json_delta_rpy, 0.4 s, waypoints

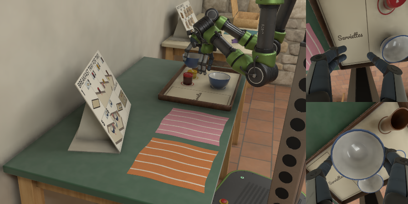R 509 -65 143, 17 -4 -98, -26 -97 -1, 106, tips 0 -62 146, 12 61 147, -12 60 147. L 353 91 146, 0 0 -100, 0 -100 0, 49, tips 0 33 145, 12 -33 147, -12 -33 146. Base. Camera -333 1601 696, 50 -76 -41, -83 -56 4

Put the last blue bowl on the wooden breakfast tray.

{"right": {"position": {"x": -104.3, "y": -151.5, "z": -35.2}, "rotation": {"roll": -0.5, "pitch": 0.3, "yaw": -5.9}, "grip": 0.72, "thumb": {"thumb_x": 0.0, "thumb_y": 10.7, "thumb_z": 1.6}, "index": {"index_x": 0.0, "index_y": -10.2, "index_z": 1.0}, "middle": {"middle_x": 0.0, "middle_y": -9.0, "middle_z": 1.2}}, "left": {"position": {"x": -0.1, "y": -0.1, "z": 0.1}, "grip": 0.40, "thumb": {"thumb_x": 0.0, "thumb_y": -0.3, "thumb_z": 0.1}, "index": {"index_x": 0.0, "index_y": -0.3, "index_z": 0.1}, "middle": {"middle_x": 0.0, "middle_y": -0.3, "middle_z": 0.1}}, "base": {"forward": 0.1, "left": 0.1, "turn_left": 0.0}}
